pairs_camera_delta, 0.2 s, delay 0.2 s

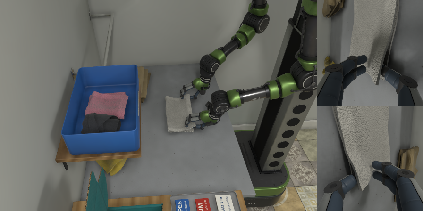R 140 -47 1463, -72 56 42, -69 -50 -52, 8, tips 0 -13 145, 12 12 146, -12 12 146. L 152 94 1312, -71 33 63, 69 50 52, 12, tips 0 15 145, 12 -14 147, -12 -14 146. Base. Camera 1001, -3 -73 -68

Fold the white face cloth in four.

R: position x=+3 y=-2 z=-3 rotation rx=-0.1 ry=+1.2 rz=-1.3 grip=+13 thumb thumb_x=+0 thumb_y=-7 thumb_z=+1 index index_x=+0 index_y=+6 index_z=+1 middle middle_x=+0 middle_y=+7 middle_z=+0 | L: position x=+2 y=-3 z=-2 rotation rx=-0.1 ry=+1.2 rz=-1.3 grip=+9 thumb thumb_x=+0 thumb_y=+5 thumb_z=+0 index index_x=+0 index_y=-5 index_z=+0 middle middle_x=+0 middle_y=-4 middle_z=+0 | base forward=+0 left=+0 turn_left=+0.0
